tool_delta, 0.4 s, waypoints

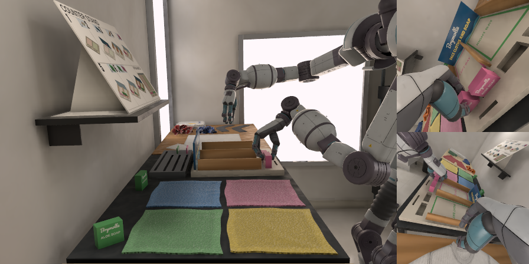R 168 256 1726, -1 100 1, -40 0 -92, 25, tips 21 35 153, 30 81 155, 6 81 155. L 284 364 1336, -8 86 -50, 100 4 -8, 22, tips 22 -35 153, 29 -76 155, 6 -77 155. Base. Camera 434, -1 18 98, 100 4 0

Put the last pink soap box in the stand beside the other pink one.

R500500500500500499499t500500500i500501500m500500500 L503500505499500499485t502483496i500512496m500505498 B499500500
